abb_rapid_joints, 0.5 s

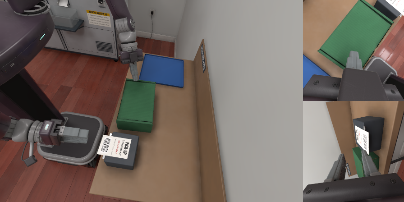R joints 33 35 83 84 -41 -90 -104, 386 -231 137, 95 17 -27, -27 -4 -96, 41. L joints -1 35 41 82 -97 -28 44, 503 75 151, 28 -47 -84, -86 -51 -1, 0. Torso joints 813. Base. Camera 597 -401 656, 0 58 -81, 98 14 10
T_ROB_R: MoveAbsJ [32.7,34.9,83.4,83.6,-40.6,-90.1,-104.4], vmax, fine, tool0;
T_ROB_R: g_MoveTo 40.7;
T_ROB_L: MoveAbsJ [-1.2,35.0,41.0,81.6,-96.6,-27.9,43.8], vmax, fine, tool0;
T_ROB_L: g_MoveTo 0.0;
Set_torso [813.4];
Set_base [0.0,0.0,0.0];

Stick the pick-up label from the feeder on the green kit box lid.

T_ROB_R: MoveAbsJ [32.7,34.9,83.4,83.6,-40.7,-90.2,-104.4], vmax, fine, tool0;
T_ROB_L: MoveAbsJ [-1.1,35.1,41.0,81.5,-96.6,-27.9,43.7], vmax, fine, tool0;
Set_base [2.1,0.0,0.0];
